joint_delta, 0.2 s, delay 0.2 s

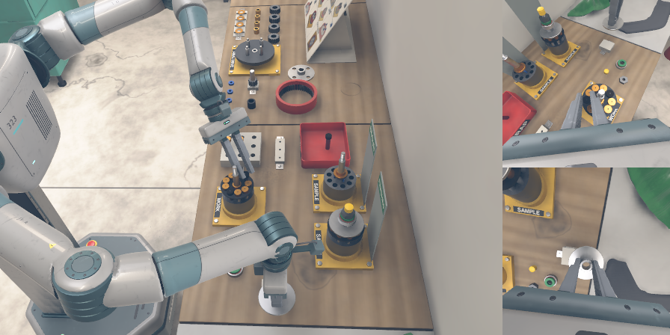R joints 94 35 -103 64 -83 82 -152, 754 -333 100, 0 0 -100, 0 -100 0, 29. L joints 103 29 -113 108 -107 41 39, 663 6 142, 36 -43 -82, -77 -64 0, 19. Torso joints 727. Base. Camera 783 -798 1094, -8 65 -76, 100 5 -6

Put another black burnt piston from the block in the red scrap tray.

R500499500499500500499471 L576509529499619535440481 B500500500
